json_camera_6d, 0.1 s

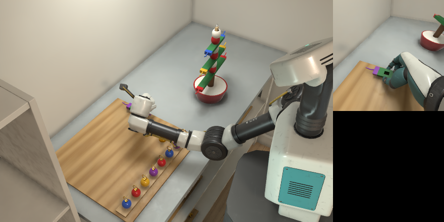R -129 -13 1488, -43 40 81, 57 -58 59, 11, tips 15 27 124, 15 63 125, 6 43 69, -9 40 61, -21 40 55. Base. Camera 1074, 0 -71 -70
{"arm": {"position": [-0.129, -0.013, 1.488], "rotation": [-0.701, -0.713, -0.026, 0.566, -0.578, 0.588], "gripper": 0.011, "thumb": [0.015, 0.027, 0.124], "index": [0.015, 0.063, 0.125], "middle": [0.006, 0.043, 0.069], "ring": [-0.009, 0.040, 0.061], "little": [-0.021, 0.040, 0.055]}, "base": [0.000, 0.000, 0.000]}

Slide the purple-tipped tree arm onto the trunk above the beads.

{"arm": {"position": [-0.125, -0.039, 1.460], "rotation": [-0.744, -0.664, -0.074, 0.484, -0.613, 0.625], "gripper": 0.000, "thumb": [0.018, 0.044, 0.119], "index": [0.017, 0.047, 0.120], "middle": [0.006, 0.043, 0.067], "ring": [-0.009, 0.040, 0.058], "little": [-0.021, 0.041, 0.053]}, "base": [0.000, 0.000, 0.000]}
